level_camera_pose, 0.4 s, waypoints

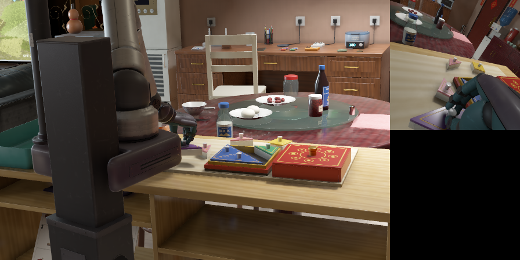R -61 550 1943, 5 95 31, 83 -22 52, 6, tips 15 33 124, 24 55 126, 6 54 125, -10 41 57, -22 41 52. Base. Camera 639, -1 26 97, 100 5 0
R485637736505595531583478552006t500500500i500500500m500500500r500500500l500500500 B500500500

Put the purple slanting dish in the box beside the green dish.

R515627741508595531587478544000t502512497i498492497m499495498r500502498
